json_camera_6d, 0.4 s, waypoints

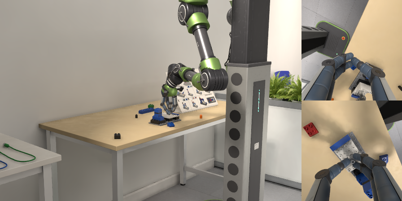R 117 48 2317, 2 99 13, 32 12 -94, 5, tips 0 -12 145, 12 11 147, -12 8 147. L 101 61 2107, 0 98 18, -92 -7 38, 0, tips 0 7 145, 12 -4 147, -12 -4 147. Base. Camera 1310, 0 -98 -17
{"right": {"position": [0.117, 0.048, 2.317], "rotation": [0.947, -0.065, 0.314, 0.320, 0.119, -0.940], "gripper": 0.005, "thumb": [0.000, -0.012, 0.145], "index": [0.012, 0.011, 0.147], "middle": [-0.012, 0.008, 0.147]}, "left": {"position": [0.101, 0.061, 2.107], "rotation": [-0.383, 0.161, -0.910, -0.924, -0.068, 0.377], "gripper": 0.000, "thumb": [0.000, 0.007, 0.145], "index": [0.012, -0.004, 0.147], "middle": [-0.012, -0.004, 0.147]}, "base": [0.000, 0.000, 0.000]}

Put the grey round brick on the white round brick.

{"right": {"position": [0.119, 0.048, 2.318], "rotation": [0.947, -0.066, 0.314, 0.319, 0.119, -0.940], "gripper": 0.000, "thumb": [0.000, -0.006, 0.143], "index": [0.012, 0.003, 0.144], "middle": [-0.012, 0.004, 0.145]}, "left": {"position": [0.101, 0.061, 2.107], "rotation": [-0.383, 0.161, -0.910, -0.924, -0.069, 0.377], "gripper": 0.000, "thumb": [0.000, -0.007, 0.136], "index": [0.012, 0.008, 0.140], "middle": [-0.012, 0.009, 0.140]}, "base": [0.000, 0.000, 0.000]}
